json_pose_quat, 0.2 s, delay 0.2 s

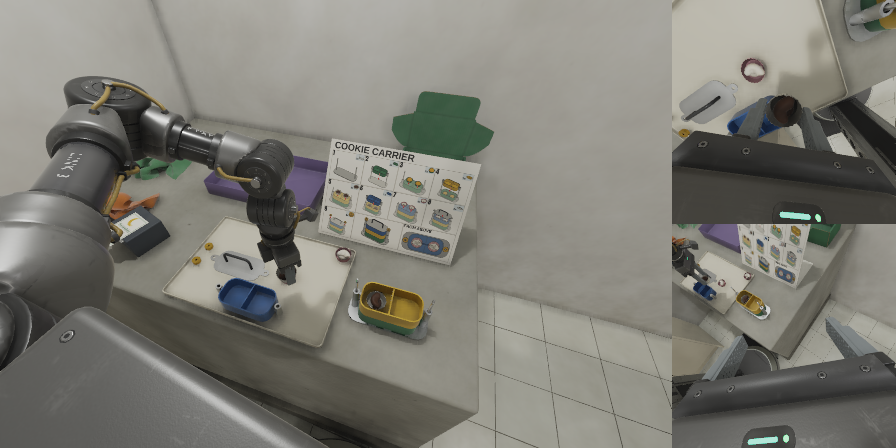R 433 -313 427, 45 55 -71, 77 -63 0, 110. L 422 306 140, 0 0 -100, -59 -80 0, 47. Base. Camera 122 35 710, 62 29 -73, 43 -90 0
{"right": {"position": [0.433, -0.313, 0.427], "rotation": [0.164, -0.835, -0.396, -0.346], "gripper": 0.110}, "left": {"position": [0.422, 0.306, 0.140], "rotation": [0.001, -0.950, 0.312, 0.000], "gripper": 0.047}, "base": [0.000, 0.000, 0.000]}

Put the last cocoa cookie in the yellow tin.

{"right": {"position": [0.433, -0.313, 0.426], "rotation": [0.165, -0.835, -0.395, -0.346]}, "left": {"position": [0.447, 0.207, 0.161], "rotation": [0.001, -0.949, 0.317, -0.001], "gripper": 0.045}}
